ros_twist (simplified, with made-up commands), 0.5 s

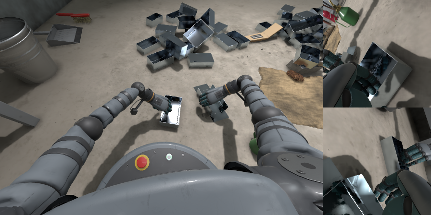R 446 -344 38, 35 12 -93, -32 95 0, 30, tips 15 24 124, 21 69 125, 4 70 125, -13 70 122, -28 72 109. L 441 -73 34, 21 -15 -97, 55 83 -1, 30, tips 15 -25 124, 21 -69 126, 4 -69 125, -12 -70 122, -27 -72 110. Head -10 60. Camera 118 -13 643, 49 -9 -87, -17 -98 0

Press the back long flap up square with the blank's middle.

right_twist: {linear: {x: -0.002, y: -0.001, z: 0.086}, angular: {x: 0.00, y: 0.00, z: 0.00}}
right_gripper: {position: 0.030}
right_thumb: {thumb_x: 0.000, thumb_y: 0.000, thumb_z: 0.000}
right_index: {index_x: 0.000, index_y: 0.000, index_z: 0.000}
right_middle: {middle_x: 0.000, middle_y: 0.000, middle_z: 0.000}
right_ring: {ring_x: 0.000, ring_y: 0.000, ring_z: 0.000}
right_little: {little_x: 0.000, little_y: 0.000, little_z: 0.000}
left_twist: {linear: {x: -0.001, y: 0.000, z: 0.075}, angular: {x: 0.00, y: 0.00, z: 0.00}}
left_gripper: {position: 0.030}
left_thumb: {thumb_x: 0.000, thumb_y: 0.000, thumb_z: 0.000}
left_index: {index_x: 0.000, index_y: 0.000, index_z: 0.000}
left_middle: {middle_x: 0.000, middle_y: 0.000, middle_z: 0.000}
left_ring: {ring_x: 0.000, ring_y: 0.000, ring_z: 0.000}
left_little: {little_x: 0.000, little_y: 0.000, little_z: 0.000}
head: {pan: 0.00, tilt: 0.00}
